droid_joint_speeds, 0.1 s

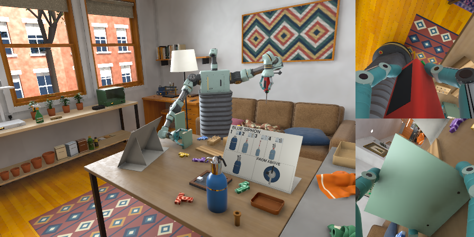R joints 40 30 -39 18 -59 100 -155, 574 -275 73, 49 87 -1, 0 -1 -100, 131, tips 0 -63 149, 68 35 148, -72 38 146. L joints 129 63 -110 102 -115 128 9, 417 392 418, 0 0 -100, 96 28 0, 39, tips 0 24 145, 21 -19 145, -28 -7 145. Torso joints 409. Base. Camera 2319 -179 705, -96 -9 -26, -7 100 -7

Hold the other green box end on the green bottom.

[0.01, -0.01, -0.01, -0.03, -0.01, 0.02, -0.02, 0.09, 0.000, -0.053, -0.006, 0.114, 0.045, -0.024, -0.118, 0.045, -0.029, 0.00, 0.00, 0.00, -0.01, 0.00, 0.00, 0.00, 0.83, 0.000, 0.000, 0.000, 0.000, 0.000, 0.000, 0.000, 0.000, 0.000, 0.000, 0.000, 0.000, 0.00]
